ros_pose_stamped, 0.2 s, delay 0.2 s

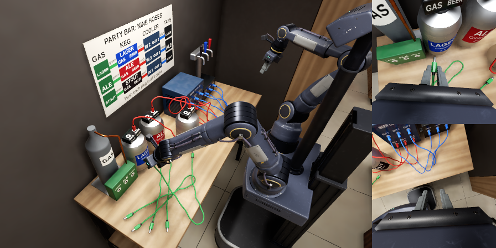R 276 -332 1163, 25 -5 -97, -21 -98 0, 31. L 554 350 936, 55 -11 -83, -30 -95 -7, 14. Base. Camera 106 814 1759, 36 -64 -68, -86 -50 1
right_pose: {position: {x: 0.2760, y: -0.3320, z: 1.1626}, orientation: {x: 0.986, y: -0.102, z: 0.128, w: 0.014}}
right_gripper: {position: 0.0308}
left_pose: {position: {x: 0.5542, y: 0.3497, z: 0.9364}, orientation: {x: 0.943, y: -0.155, z: 0.293, w: 0.012}}
left_gripper: {position: 0.0138}
base: {forward: 0.0000, left: 0.0000, turn_left: 0.000}

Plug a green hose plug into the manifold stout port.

right_pose: {position: {x: 0.2763, y: -0.3316, z: 1.1627}, orientation: {x: 0.986, y: -0.103, z: 0.128, w: 0.014}}
left_pose: {position: {x: 0.5598, y: 0.3958, z: 0.8657}, orientation: {x: 0.951, y: -0.022, z: 0.309, w: 0.000}}
left_gripper: {position: 0.0002}
